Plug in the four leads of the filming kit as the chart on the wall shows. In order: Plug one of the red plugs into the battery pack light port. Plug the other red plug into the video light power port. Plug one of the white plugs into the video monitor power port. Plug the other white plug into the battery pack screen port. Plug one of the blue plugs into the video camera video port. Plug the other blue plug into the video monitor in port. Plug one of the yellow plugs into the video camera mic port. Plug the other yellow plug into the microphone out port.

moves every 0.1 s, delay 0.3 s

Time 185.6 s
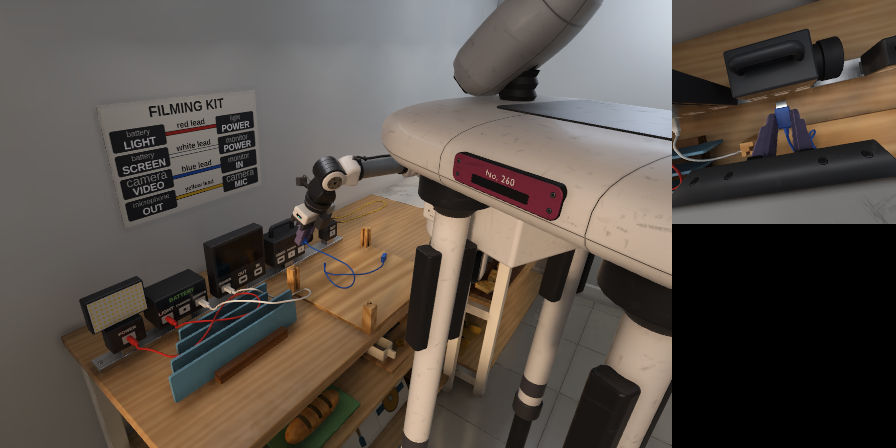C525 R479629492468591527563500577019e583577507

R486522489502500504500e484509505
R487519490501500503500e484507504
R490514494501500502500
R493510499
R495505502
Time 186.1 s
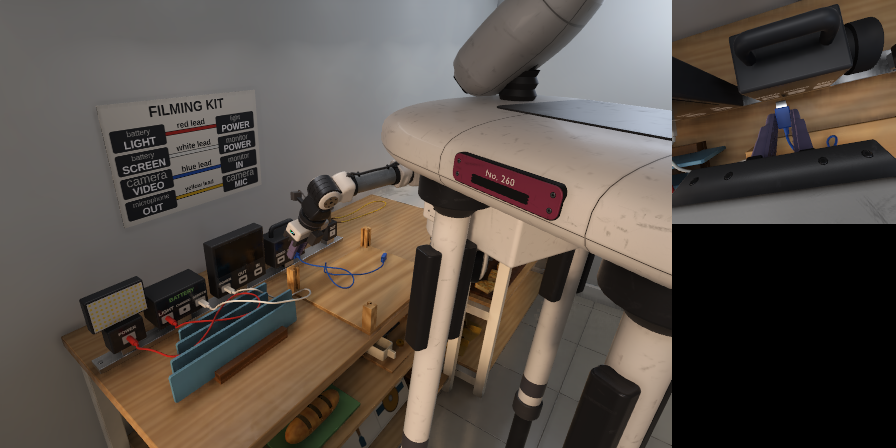C525 R473638487463588529563501577019e576581510

R496501503
R496500503
R496500503
R495500504
R494500506
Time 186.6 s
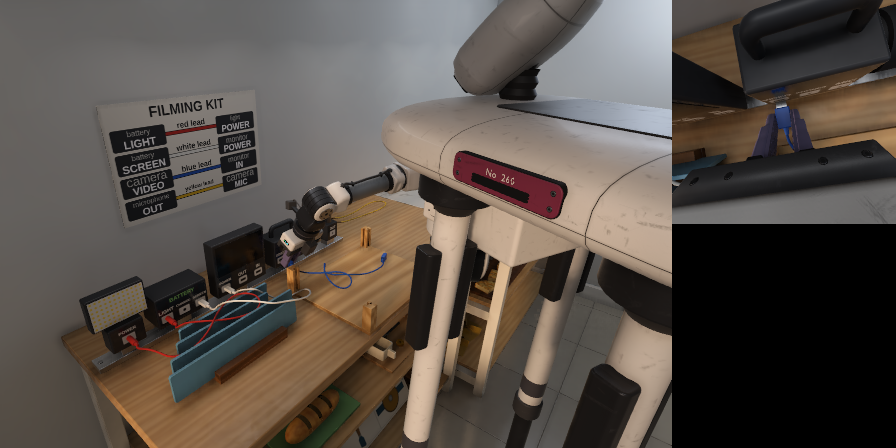C525 R469643487461587530563501577019e572583511

R493500507
R493500507
R492500508
R493500507
hold
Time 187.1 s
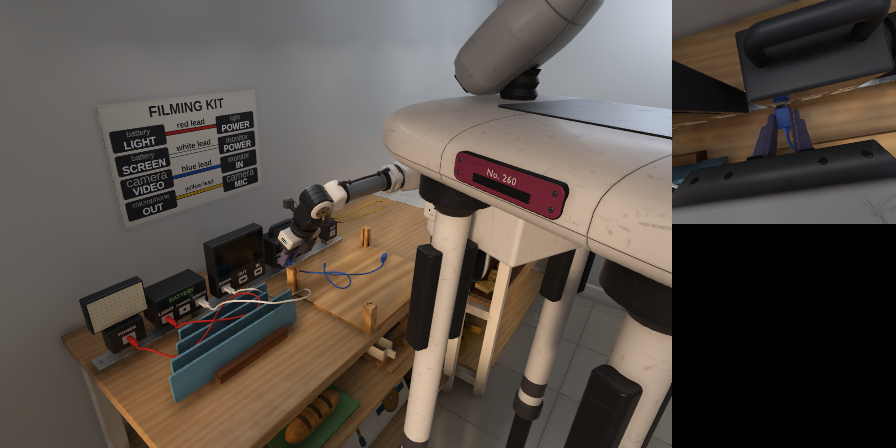C525 R468643487462588529563502577019e570584511

hold
R495501505
R497501504
R499501502
R501500500
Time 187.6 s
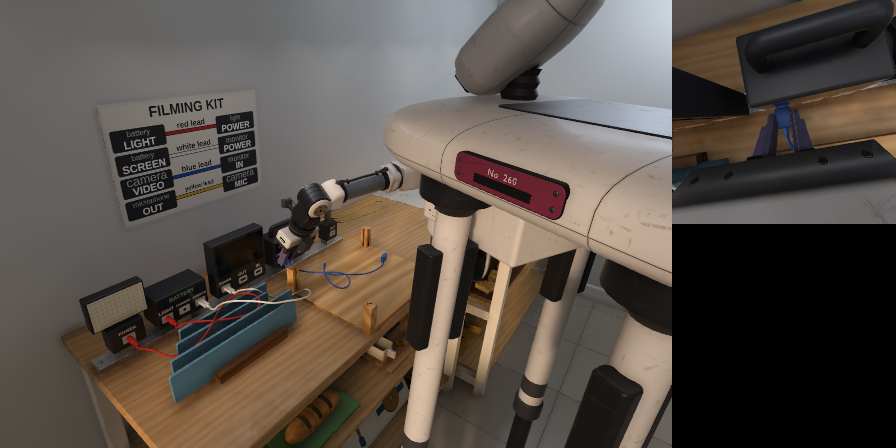C525 R467643488463588529563501578019e570584511

hold
R501500500
hold
hold
R501500500500500500517
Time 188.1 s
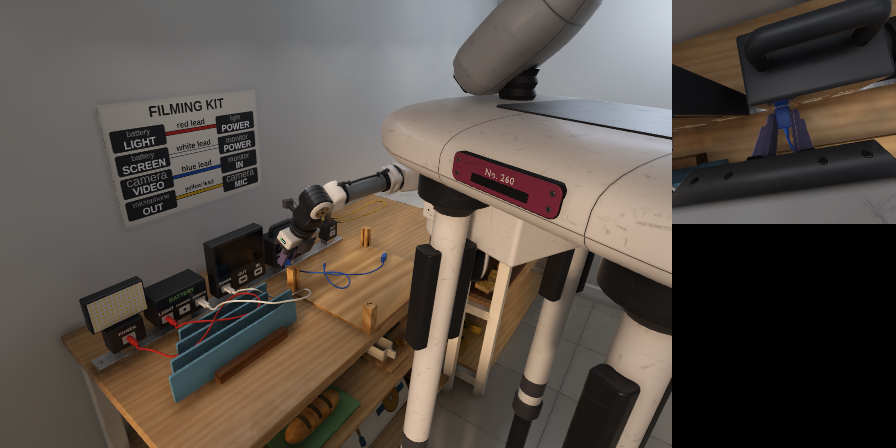C525 R467643488461587530563502577019e570584511

hold
hold
hold
hold
hold
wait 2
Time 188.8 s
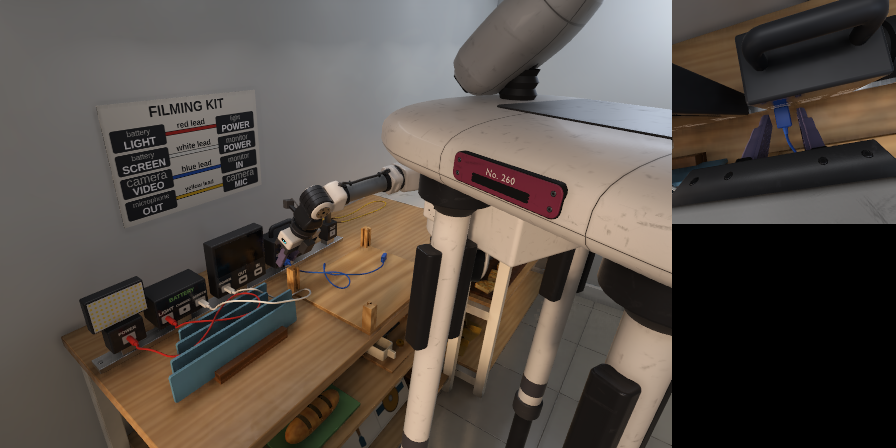C525 R468643488461587530563502577036e571584511

R504490497500500500485e503490498
R510480494500501499500
R518472496502507498500
R525473502503514496500
R536482511504521494500e508474492
R546493518504525492500e512476491
R552499522504528491500e514479491
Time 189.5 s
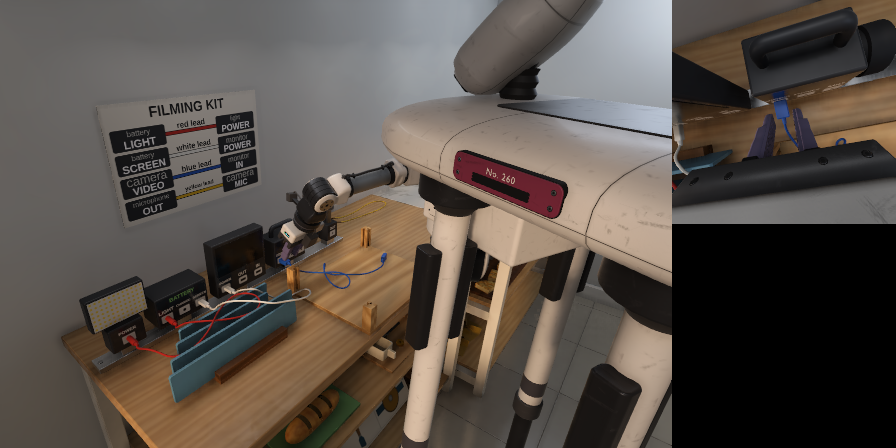C525 R471636487463587532566500575021e573579510

R553500521503529490500e513483492
R553500521503529489500e513485492
R553500520502529489500e514487492
R553500519500529489500e516489492
R553500518499529489500e518492492
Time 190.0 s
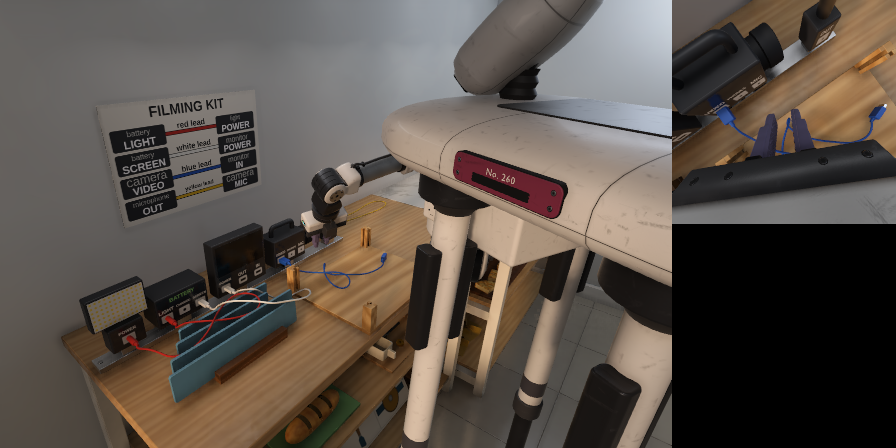C525 R494631495493588548591486540021e579568506

R553501517498529489500e519494492
R550503516497528490500e518497493
R538513512497524491500
R526525507497520493500
R516527505498512496500
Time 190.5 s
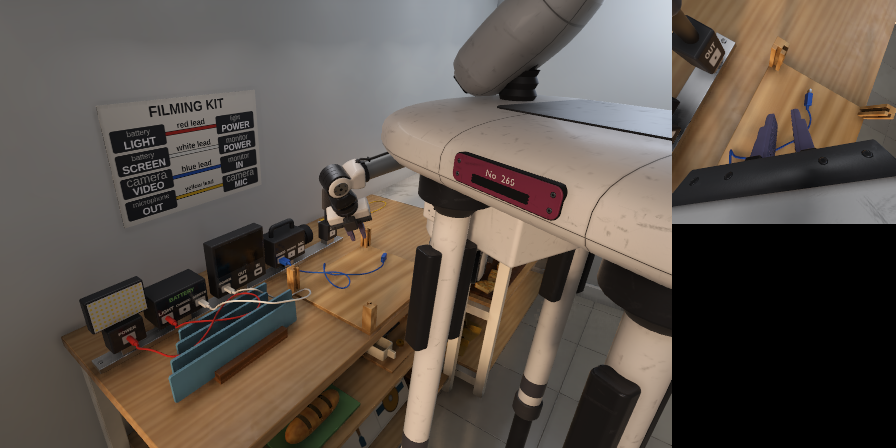C525 R522631504533585541594468491021e588563501

R512520505
R507510503
hold
hold
hold
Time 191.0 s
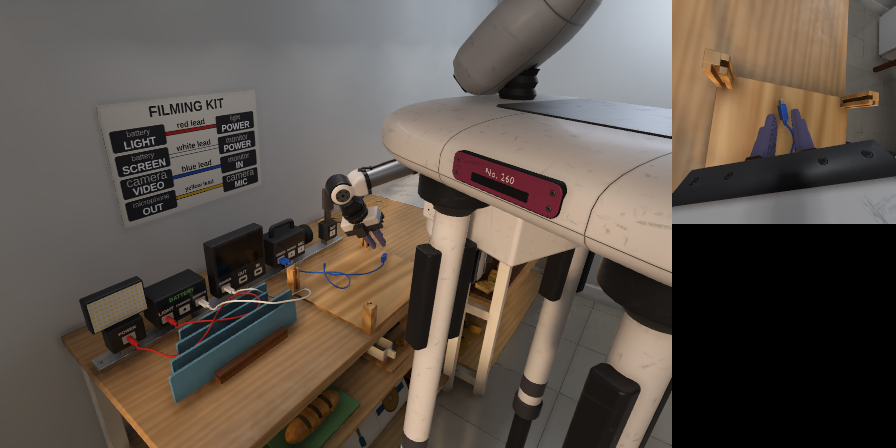C525 R535641509551582525584458467021e592567502

hold
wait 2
R499508502500501500500
R497516504500502500500
R498518503
R500514501
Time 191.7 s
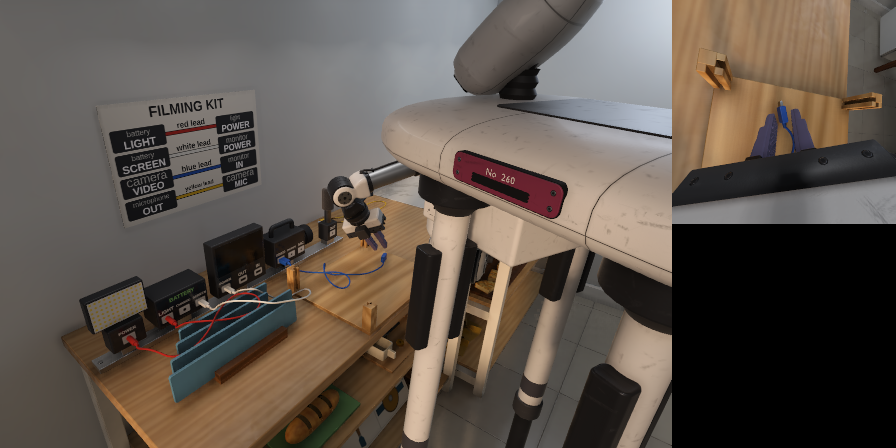C525 R536642509551582525585458467021e592568502

R502509499
R504505498
R507504497
R509504496e507497496
R509506496500500501500
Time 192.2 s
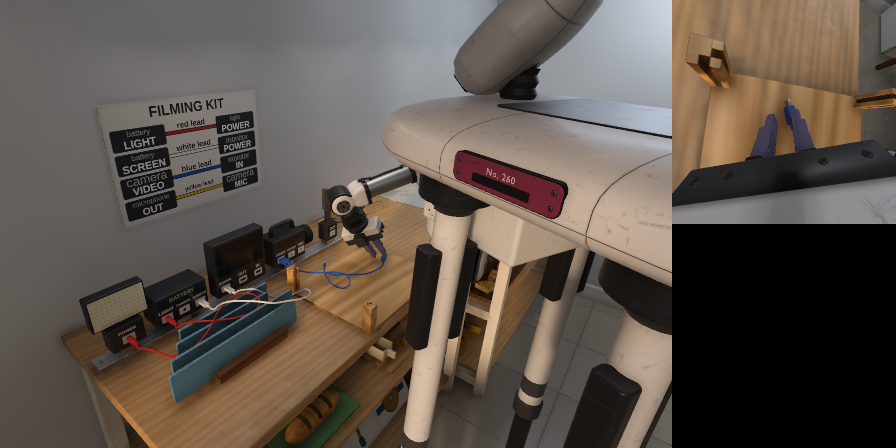C525 R535648510551582525584458466021e591572504

R508507497501500503500
R505507498502500507500
R502506499504500511500
R501506499505500513500
R501506499505500514500
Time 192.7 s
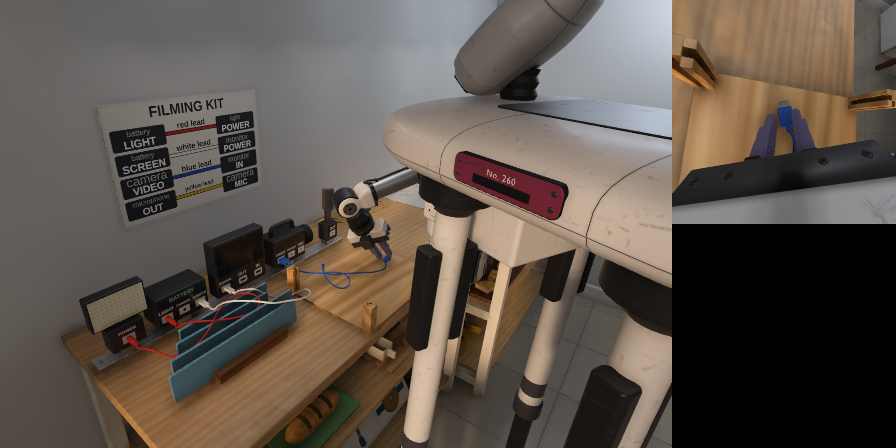C525 R540649508551582526584459465022e594571502

R502504499504500512500
R502503499503500509497
R501502499502500504500
hold
hold
